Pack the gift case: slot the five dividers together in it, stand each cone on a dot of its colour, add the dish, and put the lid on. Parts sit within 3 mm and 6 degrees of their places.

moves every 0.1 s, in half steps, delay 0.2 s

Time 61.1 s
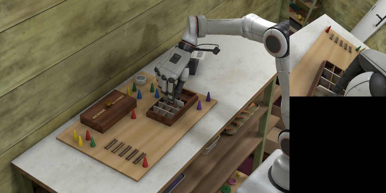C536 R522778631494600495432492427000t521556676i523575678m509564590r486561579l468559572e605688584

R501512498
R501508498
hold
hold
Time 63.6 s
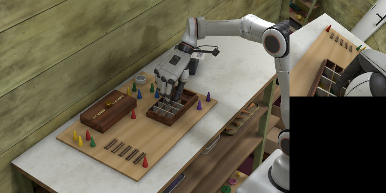C536 R522776632494600495431492428007t521545677i522585678m509561601r486557590l469555581e606688584

R467488550501532498500m500501503l500501502
R465504553498536499500
R464506555500536500500
R464506555503536499500
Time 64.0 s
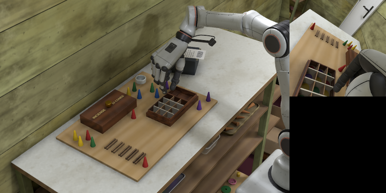C536 R516769641495600496418493443007t521546677i522586678m509562605r486557594l470555584e604689587

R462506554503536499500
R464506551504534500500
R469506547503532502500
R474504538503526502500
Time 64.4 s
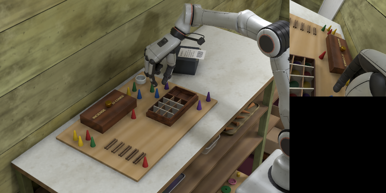C536 R507770653496600497406495467007t521546677i522586678m509562605r486557594l469556584e601692590

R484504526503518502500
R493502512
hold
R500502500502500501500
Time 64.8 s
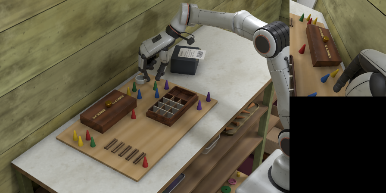C536 R502771660495600498402495483007t521546677i522586678m509562606r486557594l469556584e600693592

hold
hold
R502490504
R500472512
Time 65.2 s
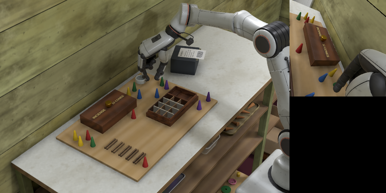C536 R502771661495600499402495483007t521546677i522586678m509562605r486557594l469556584e600693592

R499450521
R497432528
R497432528
R497454520
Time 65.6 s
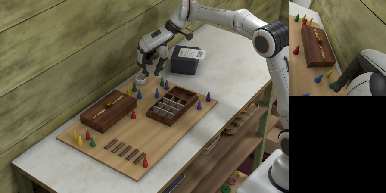C536 R501762664495600499402494483007t521546677i522586678m509562606r486557594l469556584e599694594

R499476509
R501492503
hold
hold
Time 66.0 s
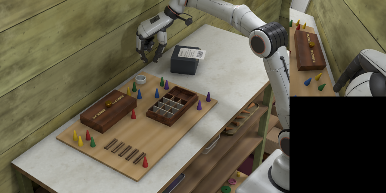C536 R501753668495600499402495483007t521546677i522586678m509562606r486557594l469556584e597696597

R506504499
R516516501
R527534505
R543554510
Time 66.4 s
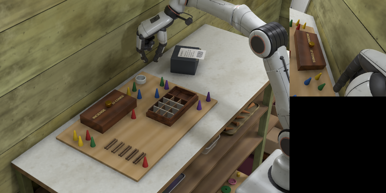C536 R502755668495600499402495483007t521546677i522586678m509562606r486557594l469556584e598695596

R554568512
R544562508
R527546505
R512524500
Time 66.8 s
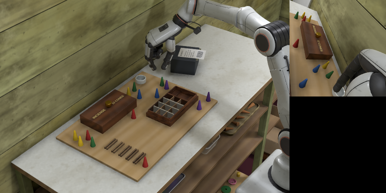C536 R512769671494600499402494483007t521546677i522586678m509562606r486557594l469556584e602694596

R504508500
hold
hold
R501516498
R501530498501502498500
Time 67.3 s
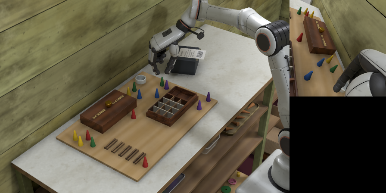C536 R513770671495600499402494483007t521546677i522586678m509562606r486557594l469556584e602694596

R500534500
R502528501
R503518499
hold
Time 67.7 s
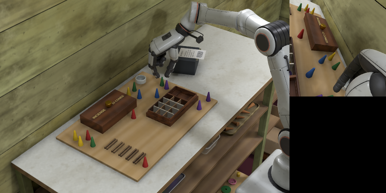C536 R513776671495600499401495484007t521546677i522586678m509562606r486557594l469556584e601694597

hold
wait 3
R500500500
hold
R501500498
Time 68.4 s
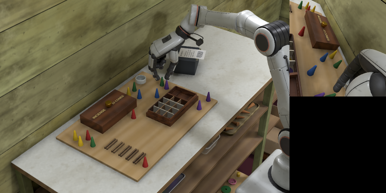C536 R513777671495600499401495484007t521546677i522586678m509562606r486557594l469556584e601694597

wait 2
R501502498t500506500i500495500
hold
Rt500506500i501495500
Rt500505500i501495500
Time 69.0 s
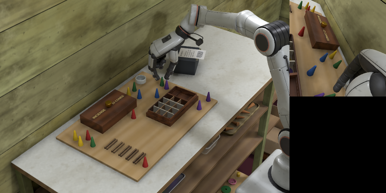C536 R513777671495600499401495484003t521549677i522584678m509562606r486557594l469556584e601694597

Rt500505500i501495500
Rt500501500i500499500
Rt501506498i501494498m500500499r500500499
Rt501512495i502489495m500499495r500500496l501501496
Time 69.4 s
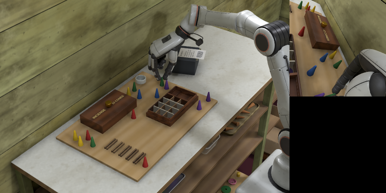C536 R513777671495600499401495484000t521553677i523579679m509562606r486557594l469556584e601694597

Rt502517494i503484494
Rm500500495r500500496l501501496
R503486499m500500495r500500496l501501497
R503466499r500500496l501501497
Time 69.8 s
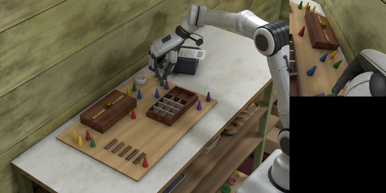C536 R513778671495600499401495484000t522555676i524578678m509561601r486557590l470557581e601694597

R502442497m500500496r500501496l500501497
R505432489m500500496r500501496l500501497
R517446461
R531474430m500500496r499501496l500501497
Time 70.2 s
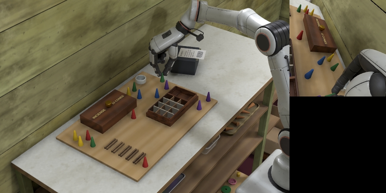C536 R513768671495600500401495484000t522555676i524578678m509562596r486558585l470558577e603693594

R539498414
R540512412m500501497r499501497l500501498
R541520410498500499500
R541518410m500502498r500502499l500500499
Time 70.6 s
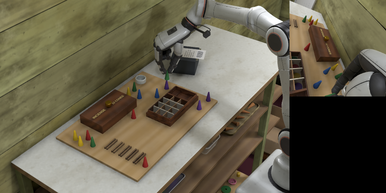C536 R519763656495600500401495484000t522555676i524578678m509562591r486558581l469559573e612685579

R541516415
R534514425498500499500
R527514441
R519510462498500499500
